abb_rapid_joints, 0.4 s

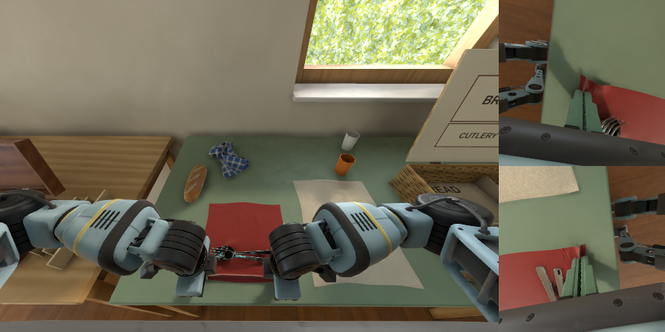R joints 91 28 -95 131 63 -93 14, 291 -76 13, 0 0 -100, -100 0 0, 2. L joints 95 37 -99 135 64 -87 10, 296 122 13, 0 1 -100, 100 0 0, 2. Torso joints 420. Base. Head 0 45. Camera 188 0 531, 71 0 -70, 0 -100 0
T_ROB_R: MoveAbsJ [90.6,27.7,-94.7,131.2,63.0,-92.5,13.7], vmax, fine, tool0;
T_ROB_R: g_MoveTo 1.8;
T_ROB_L: MoveAbsJ [95.2,36.6,-99.1,135.0,63.8,-87.2,10.4], vmax, fine, tool0;
T_ROB_L: g_MoveTo 1.7;
Set_torso [420.3];
Set_base [0.0,0.0,0.0];
Set_head [0.1,44.8];

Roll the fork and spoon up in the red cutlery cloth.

T_ROB_R: MoveAbsJ [92.1,27.9,-90.8,127.3,72.6,-92.6,9.3], vmax, fine, tool0;
T_ROB_R: g_MoveTo 0.3;
T_ROB_L: MoveAbsJ [97.1,37.1,-95.5,132.0,73.8,-87.3,6.3], vmax, fine, tool0;
T_ROB_L: g_MoveTo 0.0;
Set_head [0.1,44.9];
